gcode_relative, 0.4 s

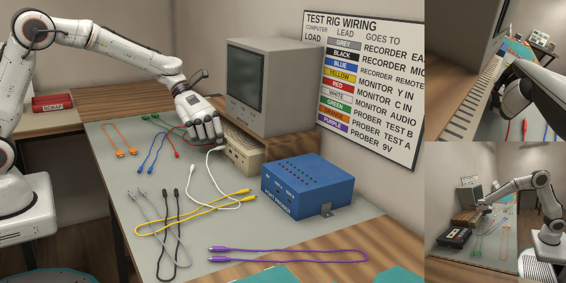R 692 -123 33, 26 -15 -95, 0 -99 15, 0, tips 22 54 154, 26 78 156, 9 64 89, -14 61 79, -31 59 72. Base. Camera 223 -1093 519, 39 83 -40, 90 -43 0

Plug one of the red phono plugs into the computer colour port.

G91 G1 X-6.9 Y0.1 Z-2.5 A0.4 B-0.5 C0.0 S0.0
M100 (thumb) -3.1 -17.5 8.2
M100 (index) -3.1 17.1 9.2
M100 (base) 0.7 0.0 0.0
